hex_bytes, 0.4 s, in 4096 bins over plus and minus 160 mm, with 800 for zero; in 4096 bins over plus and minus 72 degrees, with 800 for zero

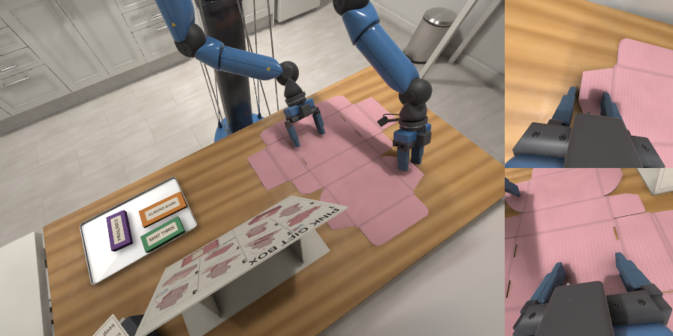R 156 671 490, 34 70 -62, -88 0 -48, 94. L 458 669 371, 20 83 -52, -89 -7 -46, 47. Base. Camera 692, -6 87 48, 100 6 0

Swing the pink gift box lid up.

80080080080080080000081B8538287F47F6809808800800800
